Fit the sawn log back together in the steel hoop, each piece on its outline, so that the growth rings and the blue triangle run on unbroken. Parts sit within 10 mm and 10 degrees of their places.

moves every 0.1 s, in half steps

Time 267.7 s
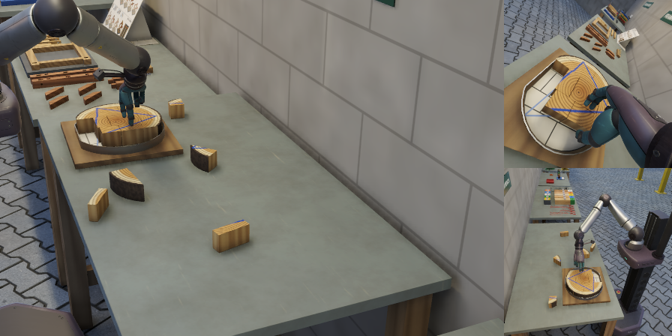C526 R407697740500600500466500594051t515513624i524580625m507580625r490540566l478539559e388598648

B481503495
hold
hold
hold
hold
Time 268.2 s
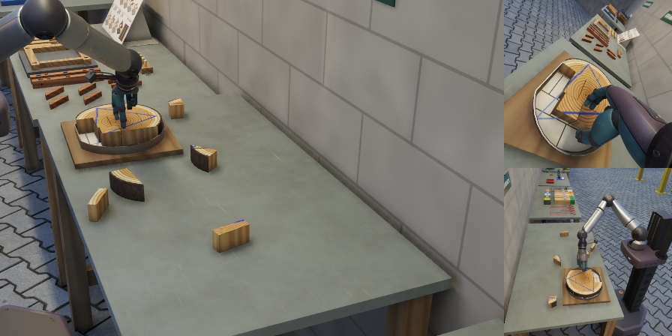C526 R404698738500600500467500594051t515513624i524580625m507580625r490540566l478539559e384598646

hold
hold
hold
hold
R502498484500510500500t500496500i500505500m500505500
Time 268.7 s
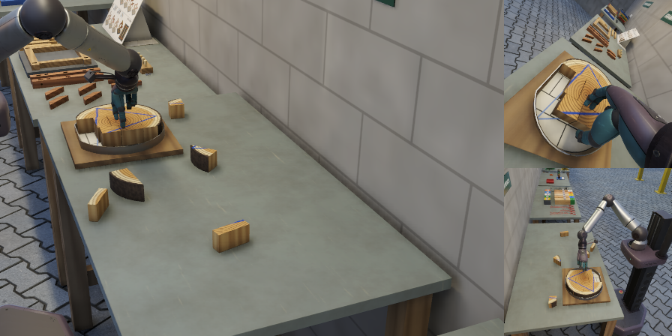C526 R404697738500600500467500594051t515513624i524580625m507580625r490540566l478539559e383598646

R505498462502522500500
R513498423502544500500
R519498388502564500500
R527498360502580500500
R529498347502590500500
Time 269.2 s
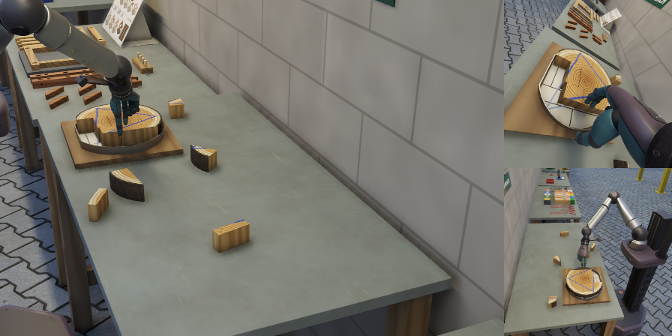C526 R407697723500600501497499600060t515510624i524585625m507585625r490540566l478539559e373593635

R530500341502594500500
R530500339500596500500
R530504337500596500500
R530510339500594500500
R526516352498586500500
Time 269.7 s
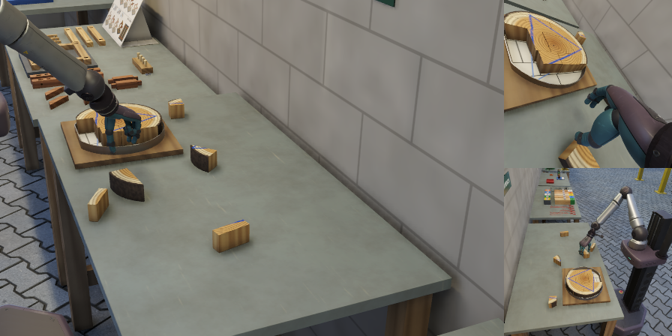C526 R413698691501600502558498582060t515510624i524585625m507585625r490540566l478539559e352585625

R524518372498576500500
R517518403498558500500
R513516433498540500500
R507510461498524500500
hold
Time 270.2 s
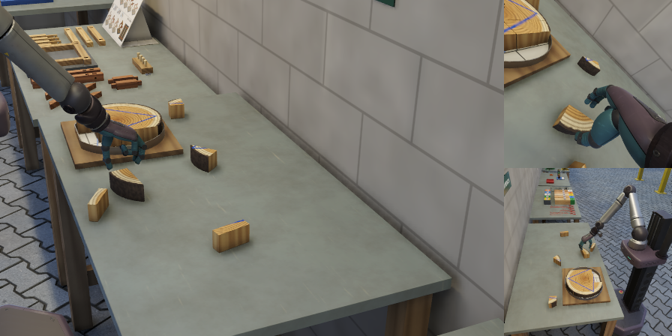C526 R417701672501600501584498554060t515510624i524585625m507585625r490540566l478539559e347582625

hold
hold
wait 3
R500498502
R499498504
hold
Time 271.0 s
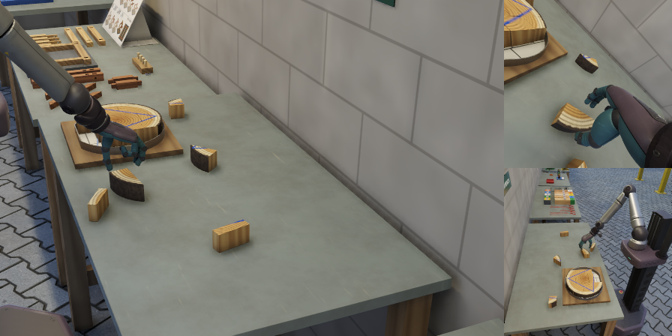C526 R417701671501600501585499552060t515510624i524585625m507585625r490540566l478539559e348581626

hold
hold
R500510502
R502520502500498498500
R502534502
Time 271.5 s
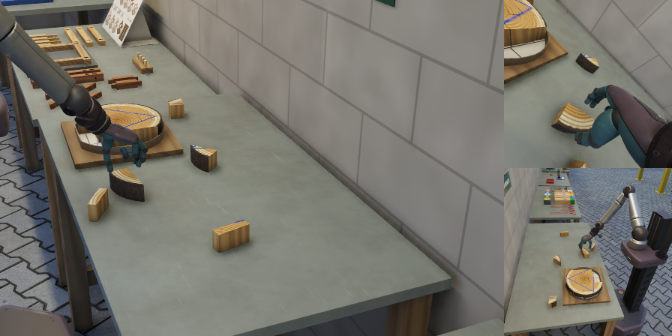C526 R417703672501600501585498552060t515510624i524585625m507585625r490540566l478539559e349582625

R502542502t500506500i500495500m500495500
R500546502
R500544500500500500500i500495500m500495500
R498534500t500504500i500495500m500495500
R498522500t500499500i500495500m500495500
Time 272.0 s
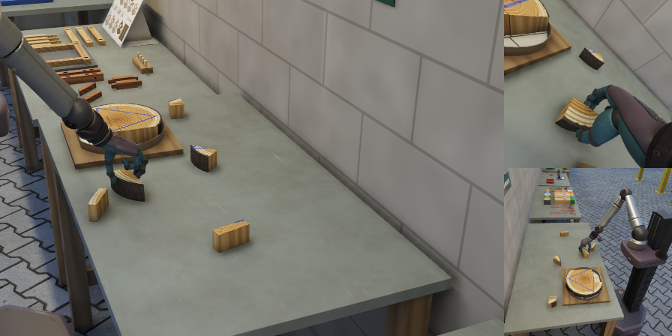C526 R418711672501600501585498553047t515515624i524578625m507578625r490540566l478539559e353589622

R498512502i500495500m500495500
R498506502t500501500i499500500m499500500
Rt501512499i499497500m499497499r500500499l501501499
Rt502523496i499493499m499492497r500500497l501501498
Rt502527494i499488498m500488496l501501497
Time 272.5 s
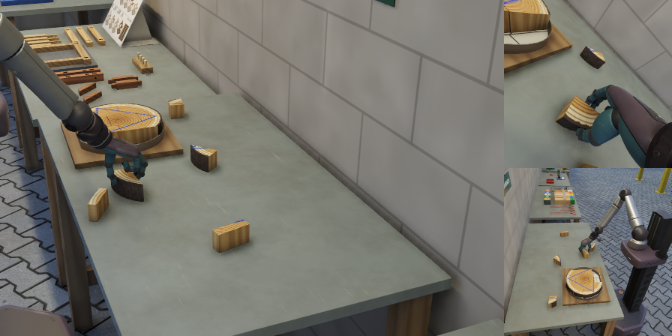C526 R418713672501600501585498553043t515518624i523577625m506576625r490541564l479540558e354590622

Ri499487498r500500497
Rt501525494i499485497m500486496r500500497l500500498
Rl500500498
R498496502r500500497l500500498
R498484500m500487497l500501498
R497470504500498500500t502526494r500501497l500501498
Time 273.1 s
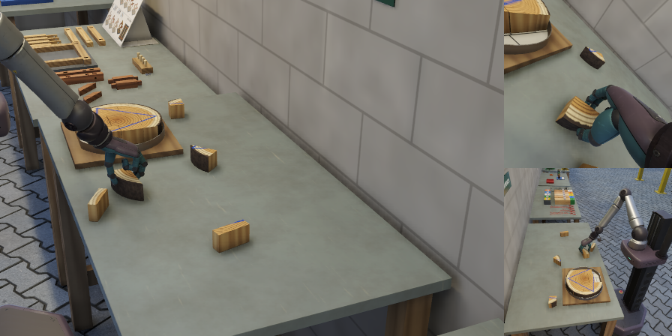C526 R418712672501600501585498553042t515518624i524576625m506575625r490540559l479540554e354590622

R498446514500490500500
R497428534500478500500r500501498l500501498
R495416566500456500500
R494414600500434500500
R493424626500418500500m499487496r499501499
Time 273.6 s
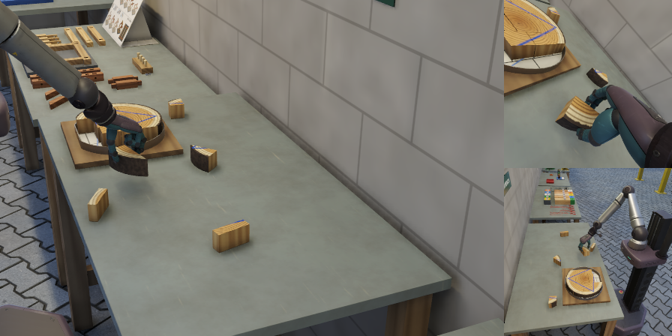C526 R417699680501600501573498568042t515518624i524576625m507575625r491542557l478542551e350583625

R493440638500408500500
R490462644500404500500
R490480646500402500500
R490490648502400500500
R490496646502402500500
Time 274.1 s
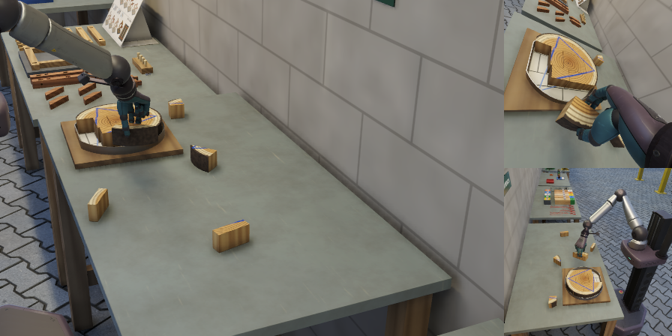C526 R416692711500600501510499599042t515518624i524576625m506575625r490542556l478542551e364591628

R492498634502410500500
R492498616500422500500
R492498588500442500500
R494498560500460500500
R495498534502478500500
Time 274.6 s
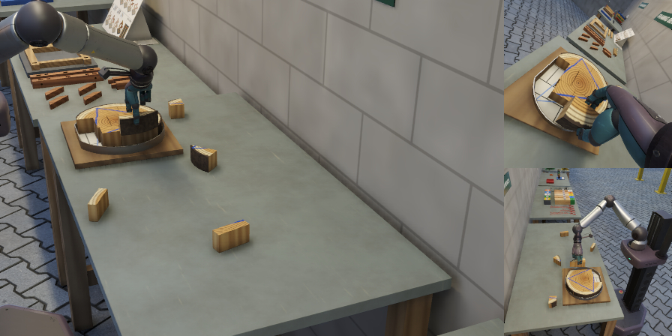C526 R415692731499600501466499594042t515518624i524576625m506575625r490542556l478542551e382601640

hold
R497498506
hold
hold
R499508506500494498500
R499520510500490498500
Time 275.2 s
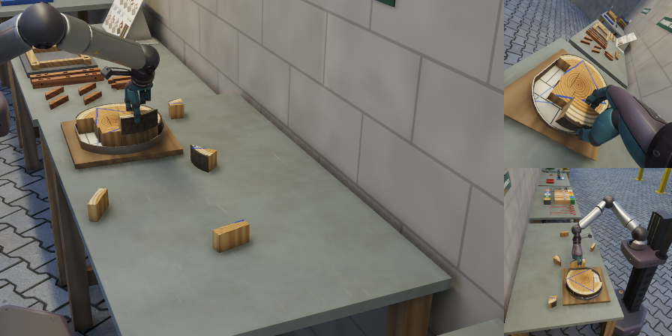C526 R415692732499600502463498593042t515518624i524576625m506575625r490542556l478542551e383603642

R499530510
R497532506498494500500
R495528505
R495520509500500500500
R495516509504500501500
